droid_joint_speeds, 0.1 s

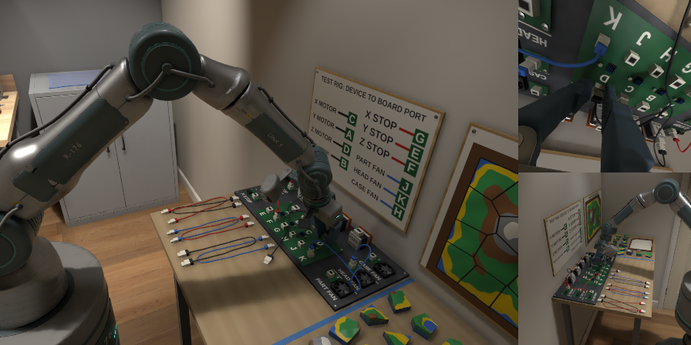R joints -14 42 92 21 28 -37, 682 207 43, 28 24 -93, -57 82 5, 21. Torso joints 159. Base. Camera 431 -500 628, 9 87 -49, 100 -8 5

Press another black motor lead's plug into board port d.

[0.01, -0.17, 0.05, -0.07, 0.11, 0.07, 0.77, 0.000, 0.000, 0.000, 0.00]
